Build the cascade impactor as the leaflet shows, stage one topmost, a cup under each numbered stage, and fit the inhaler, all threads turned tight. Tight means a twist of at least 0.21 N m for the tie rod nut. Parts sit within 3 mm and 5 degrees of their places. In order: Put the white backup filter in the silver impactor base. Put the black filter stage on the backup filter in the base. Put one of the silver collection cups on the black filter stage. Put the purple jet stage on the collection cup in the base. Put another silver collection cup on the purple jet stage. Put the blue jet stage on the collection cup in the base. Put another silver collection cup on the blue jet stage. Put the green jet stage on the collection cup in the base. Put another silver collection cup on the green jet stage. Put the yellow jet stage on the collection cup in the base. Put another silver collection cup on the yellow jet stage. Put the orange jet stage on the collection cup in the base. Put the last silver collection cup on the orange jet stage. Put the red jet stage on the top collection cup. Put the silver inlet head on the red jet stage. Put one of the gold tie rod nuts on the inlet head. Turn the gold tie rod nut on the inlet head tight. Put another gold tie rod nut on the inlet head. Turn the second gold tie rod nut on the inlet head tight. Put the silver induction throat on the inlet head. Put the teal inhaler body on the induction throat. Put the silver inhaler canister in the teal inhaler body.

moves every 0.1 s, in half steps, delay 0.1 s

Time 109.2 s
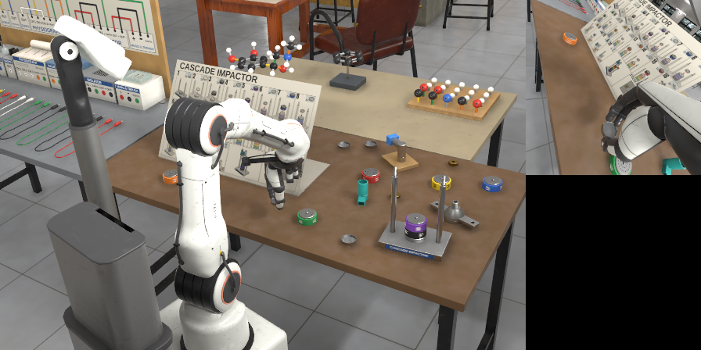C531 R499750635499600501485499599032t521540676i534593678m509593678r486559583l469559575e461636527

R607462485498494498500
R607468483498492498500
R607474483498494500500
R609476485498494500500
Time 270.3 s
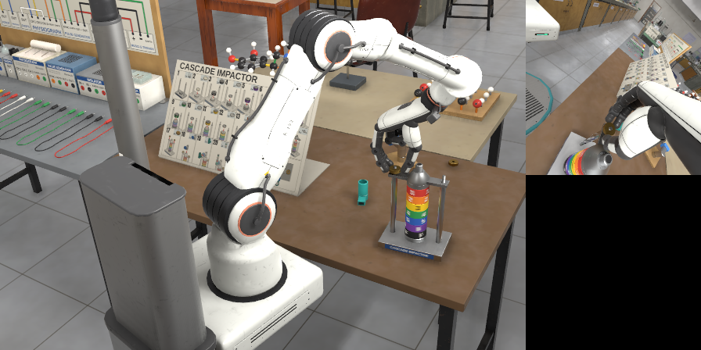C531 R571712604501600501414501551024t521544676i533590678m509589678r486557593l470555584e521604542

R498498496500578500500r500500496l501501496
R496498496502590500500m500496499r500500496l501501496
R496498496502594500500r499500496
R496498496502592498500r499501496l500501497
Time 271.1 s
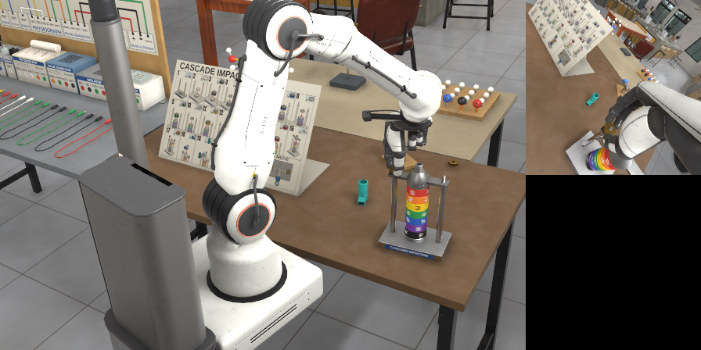C531 R570712603498600499519501598021t521546676i533589678m509587677r487557584l470558575e495589526

R496498498500554496500t502509498i500496499m500497499l500501498
R498498500500538496500t501504499i500498499m500498499r500500501l501500500
R498498500500522496500t500499500i499500500m500500499l500499502
R498498500500496498500t500499500i500501500m500501500
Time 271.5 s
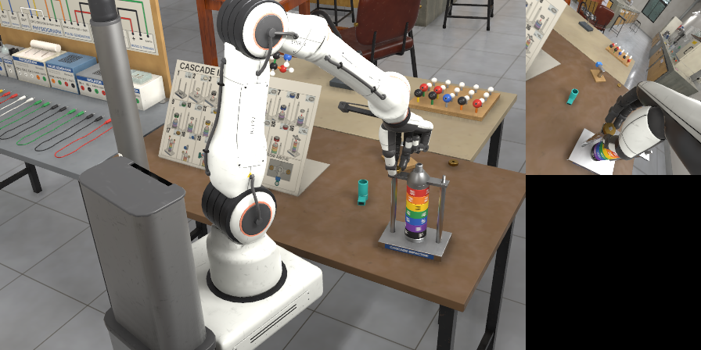C531 R570712603500600500553500585021t521545676i534589678m509587677r486558582l470559574e489588523

R498498500500472498500t500498500i500502500m500502500r500500501
R500498498500454500500t500498500i500502500m500502500
R502498498500442500500i500502500m500502500l501500500
R502498498500436500500
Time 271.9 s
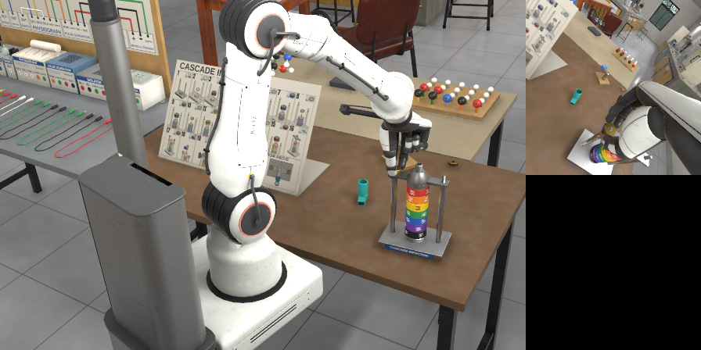C531 R570712603501600500532500595026t521543676i533591678m509590677r486558583l469558575e494589525

R502500498500424502500m500502500r500499503l501500502
R502500498500412502500t501499500l500500504
R502502500500406502500l500500504
R502500498498406504500t501500501i500498500m500499501r499500508l500498507
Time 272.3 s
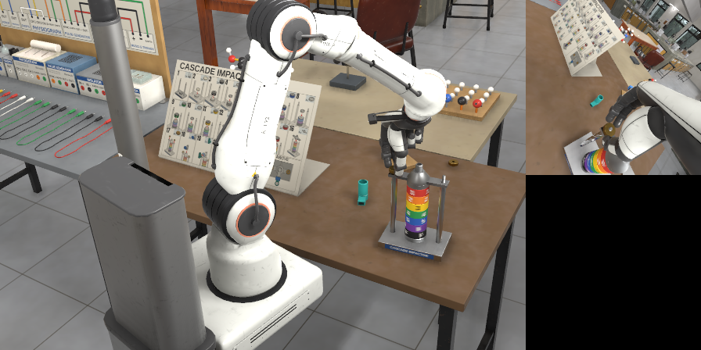C531 R571712603502600500472500596029t521542676i533592678m509592677r487557586l469558578e509594532

R500500498498406504500t500503501i500495500m500496501l501498506
R500502500498408504500t500504500
R500502500496436502500i500498499m500498499
R500500498496470502500t500506498i500498499m500498498r500501498l500500498
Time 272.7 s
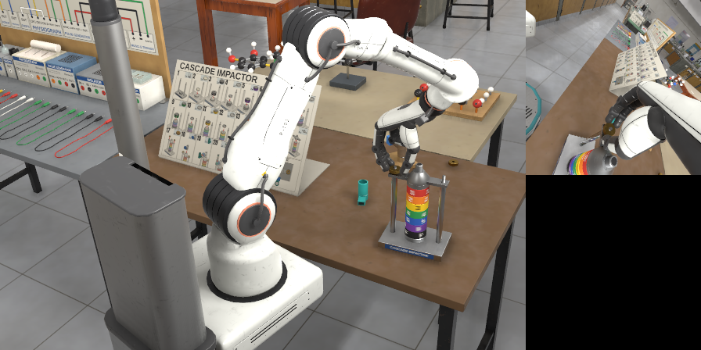C531 R571712604502600501417501556024t521544677i533589678m509589678r486557593l470556585e521603541

R498498496498520502500t501509497i499495498m500497498r500500496l501500496
R498500496498564502500t501510497m500496498r500500496
R498498496500588502500i499494499r500500496l501501496
R498498496502594500500r500501496l501501496
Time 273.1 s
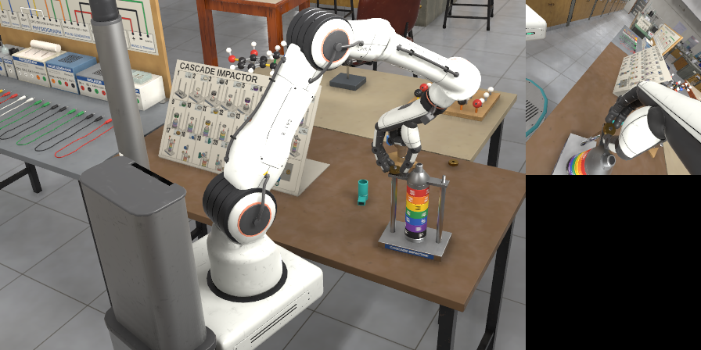C531 R571712604500600499440501580021t521546676i533589678m509588677r486557589l470556581e516599536

R496498496502592498500r500501496
R496498498502592498500r500501496l500501497
R496498498502588498500r500501496l500501497
R496498498502584496500
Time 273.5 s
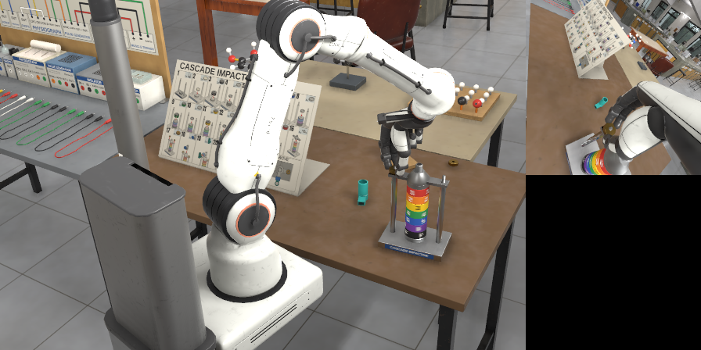C531 R570712603498600500504501600021t520545676i533588678m509587677r486558584l470558576e501591528

R496498498500574496500t503509498r500501497l500501497
R496498498500560496500
R498498498500546496500t502506499i499497499m500498500
R498498498500532498500t500501500i500499500m500499500r500500501l500499501
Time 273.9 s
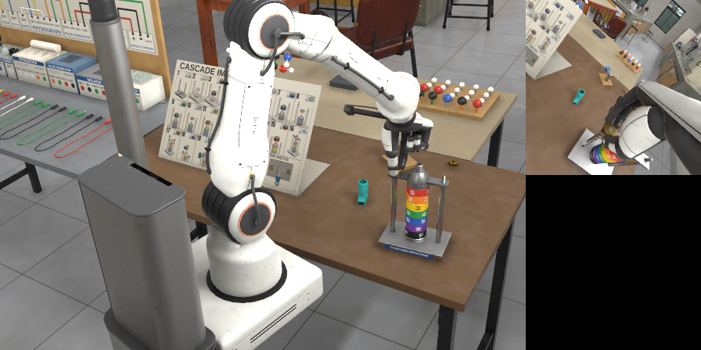C531 R570712603499600500549500587021t521545676i533588678m509588677r486559581l469559573e490588524

R498498500500518498500t499499500i500501500m500501500
Rt500498500i500501500
Rt500498500i500502500m500502500
Rm500502500
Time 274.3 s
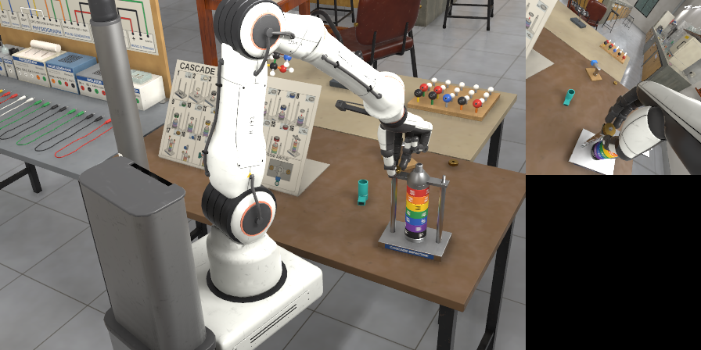C531 R570712603500600501555500583025t520543676i534590678m509589677r486558582l469558575e489588523

hold
R500498498500494500500i500502500r500499502l501500502
R500498498500478500500t501499500m500501500r500497504
R500500498500462500500m500501501r500499508l501497504
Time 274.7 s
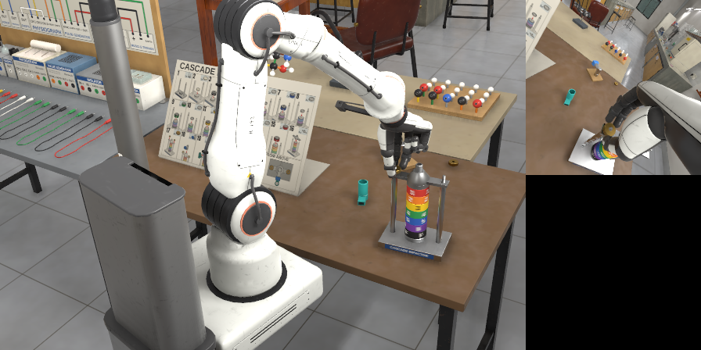C531 R570712603500600500549500587028t520542676i534592678m509591677r486557584l469558576e489588523

R502500498500448500500t501498501m500502501l501497505
R502500498500438500500r499501505
R502498500500430500500t500499500r500500503
R500498500500418502500r500500503l500500502
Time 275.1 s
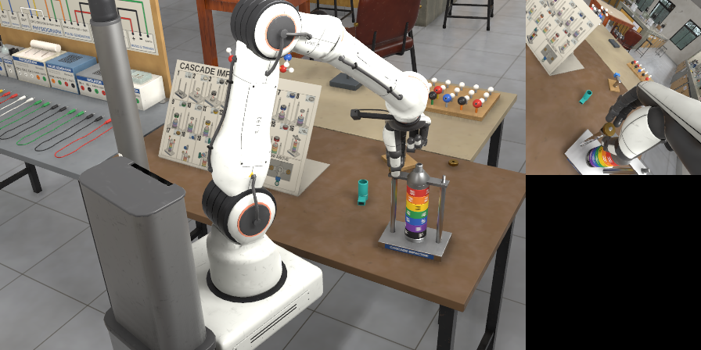C531 R570712604502600500497500600031t521540677i534592678m509593678r486557592l470555581e499590527

R500500498500410504500l500500502
R502502498500408504500l500500502
R502502498498408504500t500504500i500495500m500495500l500501502
R500500500498408504500
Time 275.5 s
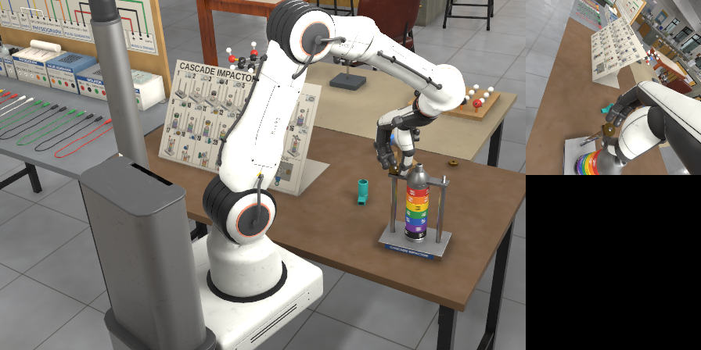C531 R571712603502600501440501580029t521541676i534592678m509592678r486557593l470555583e515598535

R500500500498420504500t500504500
R500500498498452502500t500501499i500499499m500500499
R500500498498494502500t501504499i499497499m499499499r500501498l501500498
R498500496498542502500t501508498i499495498m499497498r500500496l501501496
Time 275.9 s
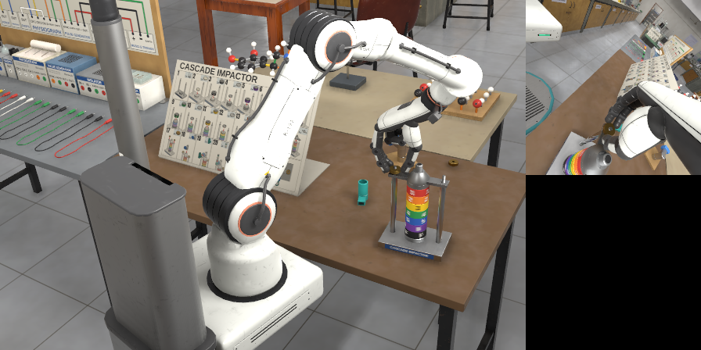C531 R571712604501600500418501557023t521544676i534589678m509589677r486557592l470555583e521603541

R498500496498576502500t501509498i499494498m500496498r500500496
R498498496500590500500t501509498m500495499r500500496l501501496
R498496498502592498500m500495499r499500496l501501497
R498496496502592498500i499495499r499500496l501501497
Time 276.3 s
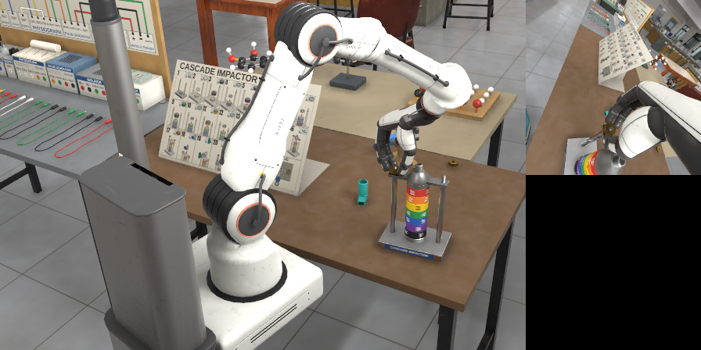C531 R571712604500600499462501592021t521545676i534587677m509588677r486557588l470557579e510595533

R498496496502592498500r500501496l500501497
R496496498502588496500r500501496l500501497
R496496498502582496500
R498498498502566496500r500501496l500501497
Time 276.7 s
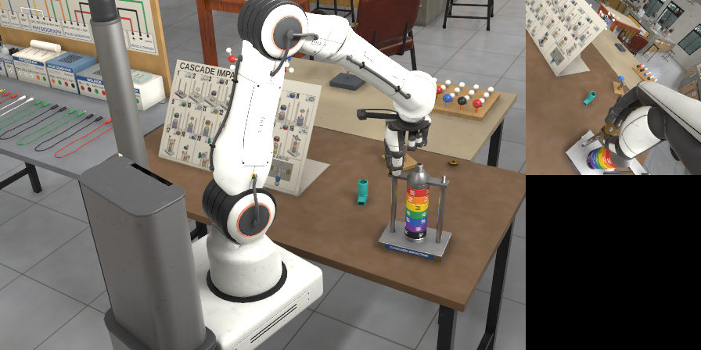C531 R570712603499600500526501597020t520546676i534587678m509588678r486558583l470558575e495589526

R500498498500554496500t502507498i499496499
R500496498500538496500t501503499i500498499m500498499r500500499l500500499
R500496498500522496500t500499500i499500500m500501500r500499502l500499502
R500498498498498498500t500499500i500501500m500502500
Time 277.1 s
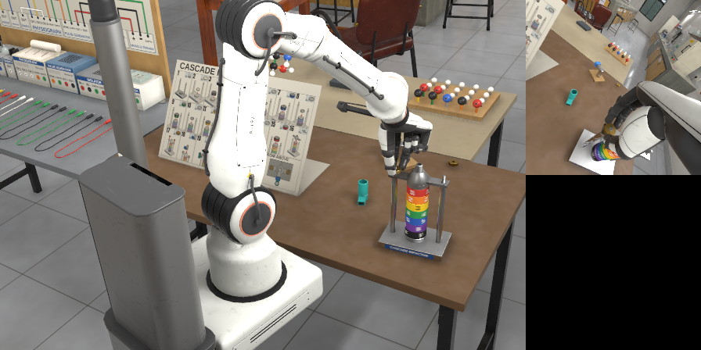C531 R570712603500600501554499584021t520545676i534588678m509588678r486558582l469558574e489588523

R500498498498472498500t500498500i499501500m500502500
R502500498500454500500t500497500i500502500m500503500
R502500498500442500500
R500498498500434500500
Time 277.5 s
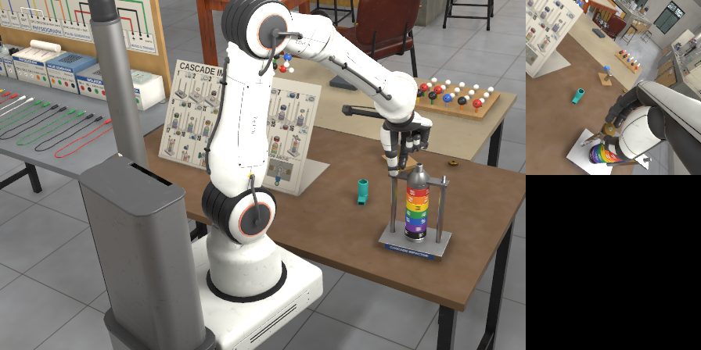C531 R570712603501600499526500597027t520542676i534590678m509591678r486557583l469558575e494589525

R500498498502422502500t501500500i500501500m500501500r500500501l501500501
R500500500500412502500t501499500i500501500m500501500r500501505l500500502
R502502500500408504500i500501500r500500506
R502500500500406504500t501500501i500498500m500499500r499500509l501498508
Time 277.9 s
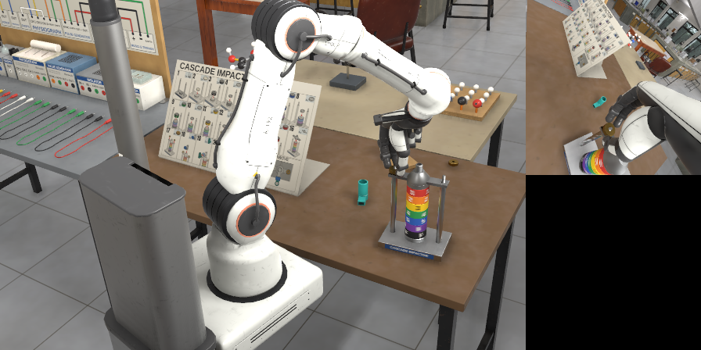C531 R571712603502600500455501589029t520541676i534591678m509592678r486558588l469558577e509594532

R502500498498406504500t501503501i500496500m500496500
R498500500498410504500i500496500
R498500500498436504500t501501500i500499500m500501500r500500501
R500500498498468504500t501503499i499497499m500500499r500500499l500500499
